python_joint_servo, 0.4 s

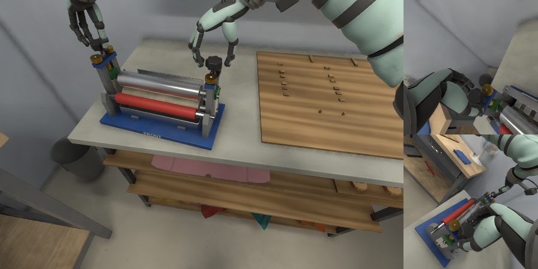R joints 104 42 -47 73 135 -103 6, 589 -25 197, -2 -2 -100, 11 99 -3, 41, tips 12 12 104, 18 66 105, 3 66 105. L joints 123 54 -87 69 121 -128 140, 671 245 197, -4 0 -100, -52 -86 2, 41, tips 12 -13 104, 18 -66 105, 3 -67 105. Torso joints 125. Base. Head 0 34. Camera 234 0 400, 62 0 -78, 0 -100 0
right.servo_j([1.820, 0.730, -0.823, 1.277, 2.358, -1.793, 0.099])
right.gripper.move(0.041)
right.move_thumb(0.012, 0.012, 0.104)
right.move_index(0.018, 0.066, 0.105)
right.move_middle(0.003, 0.066, 0.105)
left.servo_j([2.147, 0.934, -1.517, 1.202, 2.116, -2.241, 2.444])
left.gripper.move(0.041)
left.move_thumb(0.012, -0.013, 0.104)
left.move_index(0.018, -0.066, 0.105)
left.move_middle(0.003, -0.067, 0.105)
torso.move(0.125)
base.move(0.000, 0.000, 0.000)
head.move(0.000, 0.601)

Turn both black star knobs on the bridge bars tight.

right.servo_j([1.842, 0.660, -0.801, 1.125, 2.523, -1.965, -0.114])
right.gripper.move(0.042)
right.move_thumb(0.012, 0.012, 0.105)
right.move_middle(0.003, 0.067, 0.105)
left.servo_j([2.207, 0.835, -1.649, 1.038, 2.305, -2.361, 2.687])
left.move_middle(0.003, -0.066, 0.105)
